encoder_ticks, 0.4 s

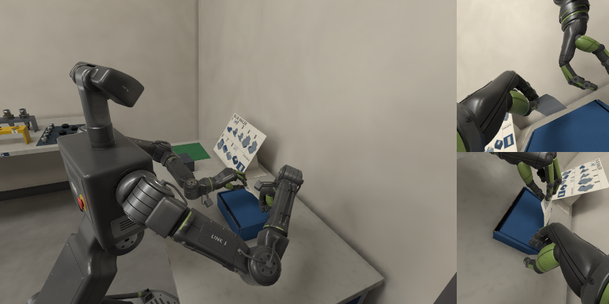R joints 44 48 -27 96 79 -93 -35, 474 -280 948, -7 -13 -99, 42 90 -15, 31, tips 15 23 124, 21 70 125, 4 70 125, -12 70 121, -28 72 109. L joints 65 9 -100 105 147 80 -84, 496 -133 990, 79 -28 -55, -51 19 -84, 0, tips 14 -37 124, 20 -50 124, 4 -52 124, -10 -40 66, -22 -39 59. Torso joints 428. Base. Camera -155 -678 1569, 63 63 -45, 72 -69 5
2548,2597,1744,3145,2950,990,1645,31,15,23,124,21,70,125,4,70,125,-12,70,121,-28,72,109,2782,2146,916,3244,3721,2963,1088,0,14,-37,124,20,-50,124,4,-52,124,-10,-40,66,-22,-39,59,428,0,0,2048

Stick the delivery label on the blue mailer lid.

2546,2597,1744,3145,2949,992,1644,31,15,24,124,21,70,125,4,70,125,-12,70,122,-28,72,109,2704,2119,932,3203,3657,2989,1071,0,14,-39,124,20,-48,123,4,-53,124,-10,-40,66,-21,-39,59,429,0,0,2048
